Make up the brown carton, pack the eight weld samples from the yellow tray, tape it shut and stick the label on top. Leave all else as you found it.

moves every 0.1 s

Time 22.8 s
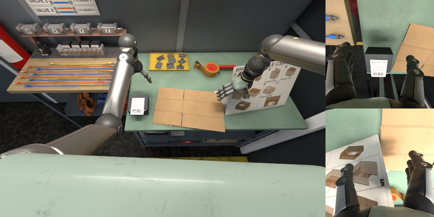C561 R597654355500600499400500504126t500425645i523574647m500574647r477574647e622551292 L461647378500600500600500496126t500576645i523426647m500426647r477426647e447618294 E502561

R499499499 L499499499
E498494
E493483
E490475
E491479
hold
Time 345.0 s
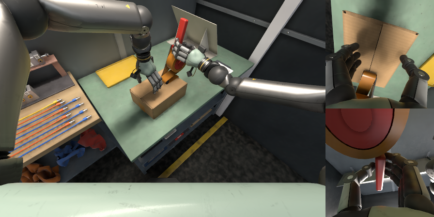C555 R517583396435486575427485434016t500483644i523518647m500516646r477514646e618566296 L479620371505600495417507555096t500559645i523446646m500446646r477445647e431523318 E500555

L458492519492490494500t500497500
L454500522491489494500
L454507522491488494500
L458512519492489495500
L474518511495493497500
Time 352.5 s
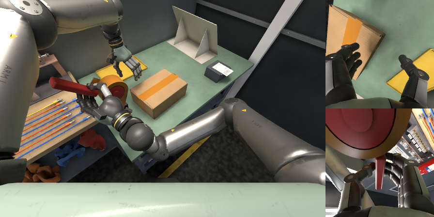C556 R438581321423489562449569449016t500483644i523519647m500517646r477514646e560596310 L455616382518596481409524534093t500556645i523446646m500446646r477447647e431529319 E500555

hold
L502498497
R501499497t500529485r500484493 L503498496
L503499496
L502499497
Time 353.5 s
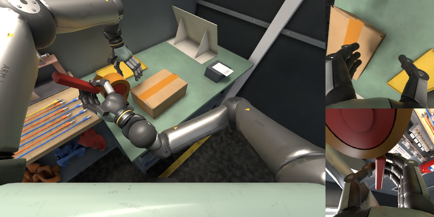C556 R441578325424487564446566448016t500483644i523519647m500517646r477514646e562595311 L456615382518596481409524534093t500556645i523446646m500446646r477446647e431528320 E500555

R533476530495502508500e539476508
R536480532494501508500e544472506
R536484532493500508500e547474501
R537486532493500509500e548475496
R537488532492500509500e545475493
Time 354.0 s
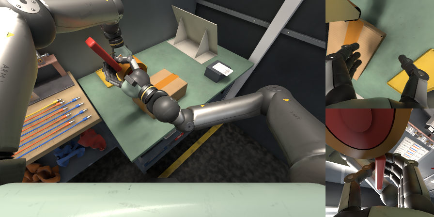C556 R460569343427484567435549441016t500483644i523519647m500516646r477514646e585582312 L456615382518596481409524534093t500556645i523446646m500446646r477446647e431528319 E500555

R537488533492500509500e543476490
R538489532493502508500e538478489 L499499497
R539489529493504506500 L498499496501499500500
R540489526494507504500 L496499495502499500500
R541488524495510503500 L493498493503500500500
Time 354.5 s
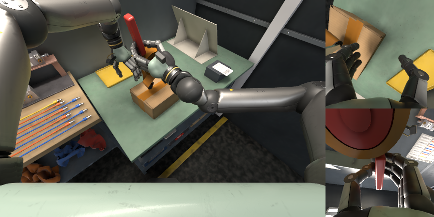C556 R481564359435485574426531441016t500483644i523518647m500516646r477514646e605572305 L455615381518597483409523534093t500556645i523446646m500446646r477446647e427527318 E500555

R542488523495511503500 L493498492503500499500
R543488523495512503500e521487487 L493498493504499499500
R543489523495513502500e519484488 L493498493504499500500
R543489523495513502500e517484489 L493498493503499500500
R543489523495512502500 L493498493503500499500
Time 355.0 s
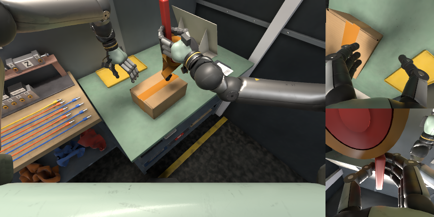C556 R505559373454491588413522456016t500483644i523518646m500516646r477514646e616565298 L451614378519598490409522534093t500556645i523446646m500446646r477446647e415525315 E500555

R542489522495512502500 L494498494503500499500
R542488522495513502500 L493498493503499500500
R542489522495512502500 L493498493503499500500
R543488523495512502500e511484490 L493497493504500499500
R543489523494513502500 L493497494504500499500
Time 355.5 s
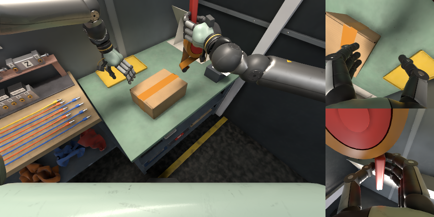C556 R529554387475498597404514476016t500483644i523518646m500516646r477514646e624558291 L448613376520598496409520535093t500556645i523446646m500446646r477446647e404524311 E500555

R542488523494513502500 L493498494503499499500
R542489523494512502500 L493498493503499499500
R543488524495512503500 L493498493503499500500
R540489521495511502500 L494498494503500500500
R525493512497507501500e498494503 L496498496
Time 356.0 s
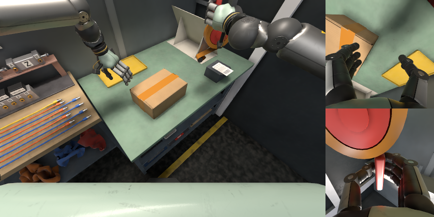C556 R552549400496507600400508496016t500483644i523518646m500516646r477514646e626554289 L444612373521598502408519535093t500556645i523446646m500446646r477446647e396524306 E500555

R507496502499503500500 L498499498501500500500
hold
hold
hold
R500499499499500500500 L500499498
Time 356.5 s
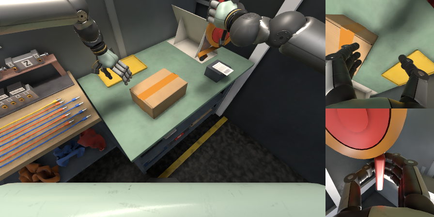C556 R552548400497508600400508497016t500483644i523518646m500516646r477514646e626552289 L444612373521598502408519535093t500556645i523446646m500446646r477446647e395523306 E500555

hold
Ri500476489m500481492r500485495 L499499499
R499498498
L499499499
hold
hold
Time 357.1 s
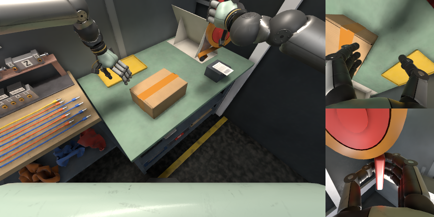C556 R552548400497509600400508497016t500483644i523517646m500516646r477514646e625552289 L444612373521598502408519535093t500556645i523446646m500446646r477446647e396523306 E500555

B500499502
B500495507
B501489514
B501484522
B502479530
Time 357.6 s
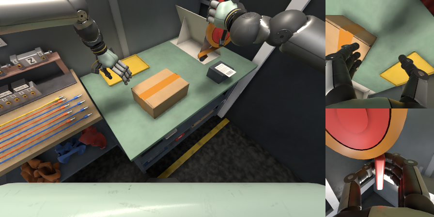C556 R552548400497509600400508497016t500483644i523517646m500516646r477514647e626552289 L444612374521598502408519535093t500556645i523446646m500446646r477446647e396523306 E500555

B502473538
B503468545
B503464551
B504460557
B505456563
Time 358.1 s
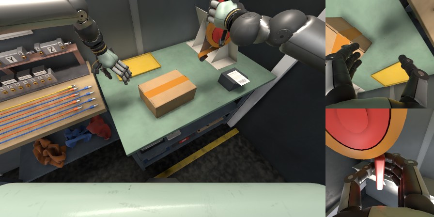C556 R552548400497509600400508497016t500483644i523517646m500516646r477514647e626552290 L444612374521598502408519535093t500556645i523446646m500446646r477446647e396523306 E500555

B505452568
B505450572
B506447576
B507445579
B507443581
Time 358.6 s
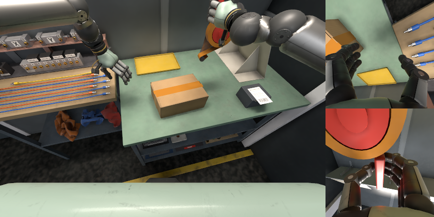C555 R552548400497509600400508497016t500483644i523517646m500516646r477514647e626552290 L444612374521598502408519535093t500556645i523446646m500446646r477446647e396523306 E500555

B507442583
B508441584
B508443582
B507443582
B507444582
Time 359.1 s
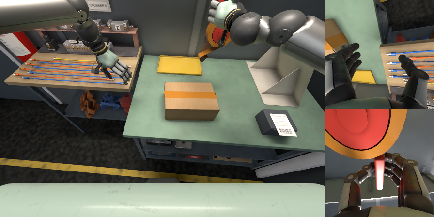C556 R552548400497509600400508497016t500483645i523517646m500516646r477514647e625552290 L444612374521598502408519535093t500556645i523446646m500446646r477446647e395523306 E500555

B506445579
B506448575
B506450571
B505453567
B504456562
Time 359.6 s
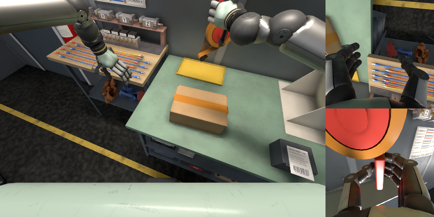C556 R552548400497509600400508497016t500483645i523517646m500516646r477514647e625552290 L444612374521598502408519535093t500556645i523446646m500446646r477446647e395523306 E500555

Ri500476488r500484493 B504460557
B504465551
B503470544
B502474537
B501479530
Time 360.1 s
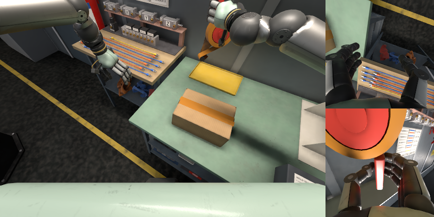C556 R552548400497509600400508497016t500482645i523517646m500516646r477514646e625552289 L444612373521598502408519535093t500556645i523446646m500446646r477446647e395523306 E500555

B501484522
B501490514
B500496507
hold
hold
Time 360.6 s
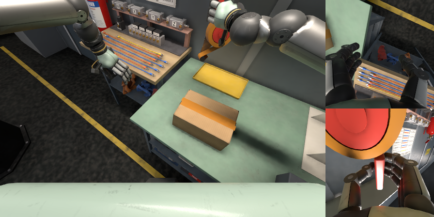C556 R552548400497509600400508497016t500482645i523517646m500516646r477514646e625552289 L444612373521598502408519535093t500556645i523446646m500446646r477446647e395523305 E500555

hold
hold
hold
R517508489498505501500
R533518480496510501500
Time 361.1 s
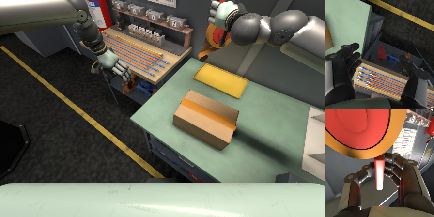C556 R555550398500510600400507500016t500482645i523517646m500516646r477514646e627552288 L444612373521598502408519535093t500556645i523446646m500446646r477446647e396523305 E500555

R539522476495511502500
R539522477495511502500
R540523478494512502500
R539523478494512502500e506502490
R538523478495512502500e505501490
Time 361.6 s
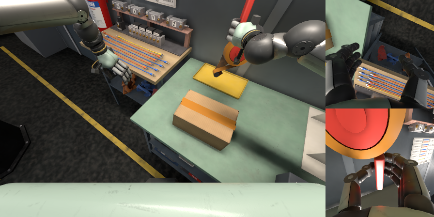C556 R577563387520520596402504520016t500482645i523517646m500516646r477514646e632555279 L444612374521598502408519535093t500556645i523446646m500446646r477446647e395523306 E500555

R540523478495512502500e505503491
R540523478494512502500
R540523478494512502500
R540523478495512502500m500482493r500485494
R540523478494512502500
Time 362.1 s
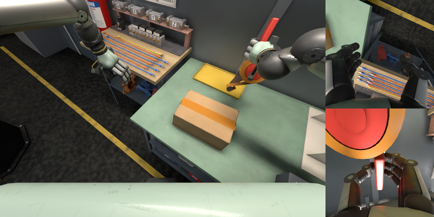C556 R599577375539529587408503540016t500482645i523517646m500515646r477514646e636557272 L444612374521598502408519535093t500556645i523446646m500446646r477446647e395523306 E500555

R539522479494512502500e503497494
R540523479494512502500e505486491
R540523479495512502500e505481489
R541523478494512502500e505486488
R540522478494512502500e504493489
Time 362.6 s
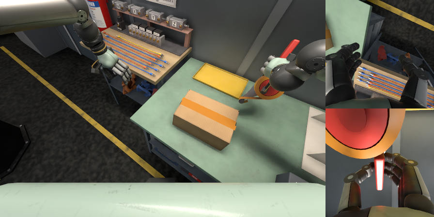C556 R621590364555539574419504558016t500482645i523517646m500515646r477514646e639551265 L444612374521598502408519535093t500556645i523446646m500446646r477446647e395523306 E500555

R537524480494511502500e504499490
R526533491493507504500e503504491
R514540502493503506500e502507494
R509537509492500508500e500505498
R510531511490499509500e499501503
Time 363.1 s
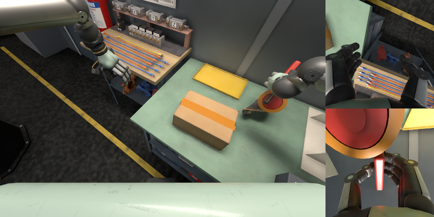C555 R635610361559553561425505566016t500482645i523517646m500515646r477514646e640553260 L444612374521598502408519535093t500556645i523446646m500446646r477446647e395524306 E500555

R511523513488499511500
R512519514487500513500
R511519513487500513500
R511521512486499513500
R510523510486499513500
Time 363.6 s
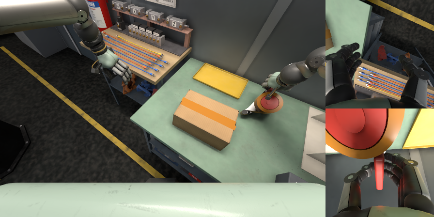C556 R642623369544577546424504565016t500482645i523517646m500515646r477514646e638553267 L444612374521598502408519535093t500556645i523446646m500446646r477446647e395523306 E500555

R509524509487500512500t500531483i500477489m500483493r500486495
R506520506489500510500
R503515503492500508500
R502514502493500507500
R503514502493500506500
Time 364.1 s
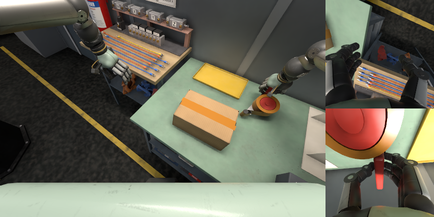C556 R645636372527591530423501564016t500482645i523517646m500515646r477514646e633555278 L444612374521598502408519535093t500556645i523446646m500446646r477446647e395523306 E500555

R504510500494502505500
R505506498496503503500
R503501498498502501500
R500498498
hold
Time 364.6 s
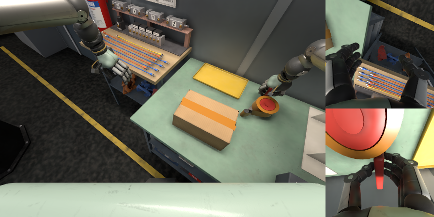C556 R647639372523594524425501566016t500482645i523516645m500515646r477514646e630556282 L444612373521598502408519535093t500556645i523446646m500446646r477446647e395523306 E500555

hold
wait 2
R498498499
R497497500
hold
hold
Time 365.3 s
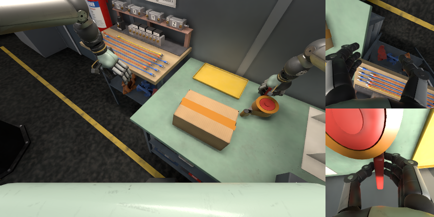C556 R647639372523594524425501566016t500482645i523516645m500515646r477514646e630556283 L444612374521598502408519535093t500556645i523446646m500446646r477446647e395523306 E500555

R503500497499503501500
R507502495498506502500
R510503494497508502500
R510503494498509502500
R511502492498509502500t500532483i500479490r500485494
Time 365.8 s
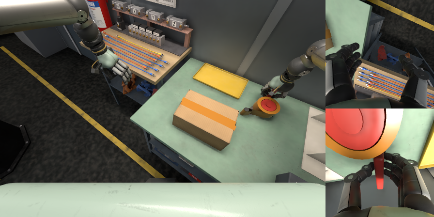C556 R652642370522596518434501575016t500482645i523516645m500515646r477514646e628556285 L444612374521598502408519535093t500556645i523446646m500446646r477446647e395523306 E500555

R511501491498510501500
R511501491499511501500
R511501490499511501500
R512500488499512501500
R511500487499512501500
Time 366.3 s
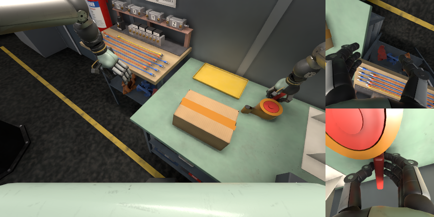C556 R658643365522597511451501587016t500482645i523516645m500515646r477514646e627557286 L444612374521598502408519535093t500556645i523446646m500446646r477446647e395523306 E500555

R511500487499513501500
R510500486499513501500
R508500485499514501500
R508499485500514501500
R507498486500514500500
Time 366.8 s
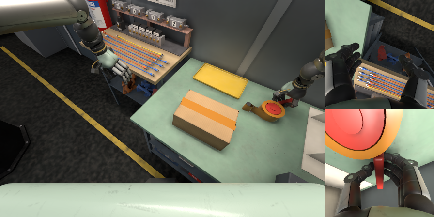C556 R664645358522597505475500597016t500482645i523516645m500515646r477514646e628558286 L444612374521598502408519535093t500556645i523446646m500446646r477446647e395523306 E500555

R505499485499514500500
R503499485499514501500
R503499485500514501500
R502498485500514500500
R501498485500514500500
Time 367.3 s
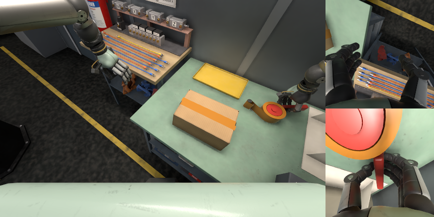C556 R667645351522598499501500600016t500482645i523516645m500515646r477514646e629559283 L444612374521598502408519535093t500556645i523446646m500446646r477446647e395523306 E500555

R499498486499514500500
R498498487499514500500e500498500
R496498488500513500500e501498499 Le503501502
R496497488500513501500e500500499
R495498489500512501500e498497501
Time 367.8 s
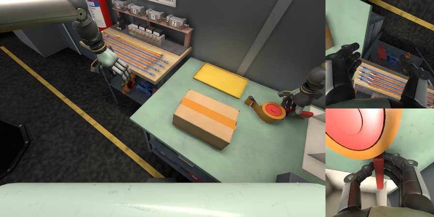C556 R666644344521598494525500597016t500482645i523516645m500515646r477514646e631557281 L444610374521598502408519535093t500556645i523446646m500446646r477446647e395522306 E500555

R495498489499511500500e498498502
R494497491499511500500e498496503
R494499491500510500500t500533481i500480491e499498501 Le503503502
R494496493500510501500e498496502
R494497493500509501500e497495502
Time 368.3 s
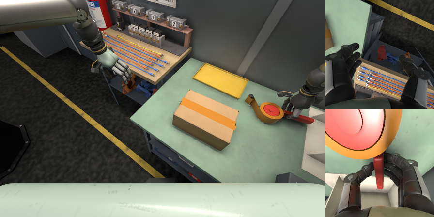C556 R663645340519598490543501590016t500482645i523516645m500515646r477514646e632556279 L444611374521598502408519535093t500556645i523446646m500446646r477446647e395523306 E500555

R494499494500508500500e498498503
R495499495500507501500e498497504
R495502496501506503500e498499501
R496503497502505504500e499500500
R498503497
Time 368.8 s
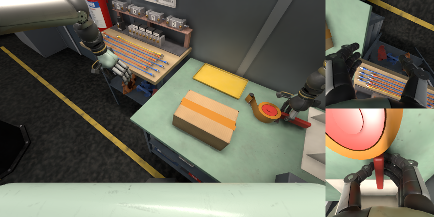C556 R661647338514598490553501585016t500482645i523516645m500515646r477514646e633555278 L444612374521598502408519535093t500556645i523446646m500446646r477446647e395523306 E500555

R499500498
hold
hold
R499499499501500500500t500518492i500490496m500491497r500492497
Rt500500501i500499500m500499500r500499500
Rt500499500i500501500m500501500r500501500
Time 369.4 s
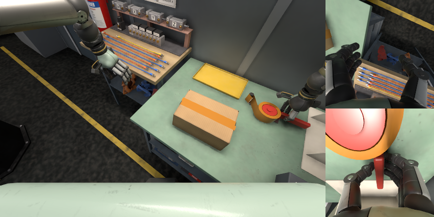C555 R661648339514599491553500585018t500480646i523517646m500516646r477515647e633556278 L444612374521598502408519535093t500556645i523446646m500446646r477446647e395523306 E500555

hold
Rt500500499m500501499
Rt500500499i500501500r500501500
Rt500496500i500505500m500505500r500505500
Rt500491499i500511500m500508500r500512499
Rt500488500i500512501m500511501r500513500
Rt500488500i500513501m500512501r500513500
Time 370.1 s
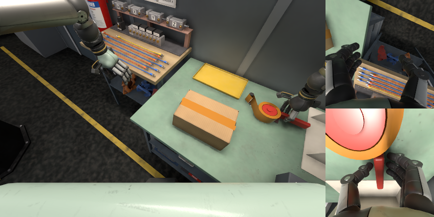C556 R661648338514599491553500585034t500473645i523527646m500524646r477525646e633556278 L444612374521598502408519535093t500556645i523446646m500446646r477446647e395523306 E500555

Rt500489500i500512500m500513500r500512500
Rt500491500i500509500m500510500r500509500
Ri500504500m500506500
Rt500497500
hold
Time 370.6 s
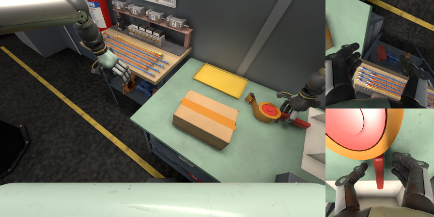C556 R661648338514599491553500585058t500461645i523538647m500537647r477537646e633556278 L444612374521598502408519535093t500556645i523446646m500446646r477446647e395523306 E500555

hold
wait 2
R499491499
R499477498e500487501 Le503501502
R498465499e500475500
R497457500e497467503
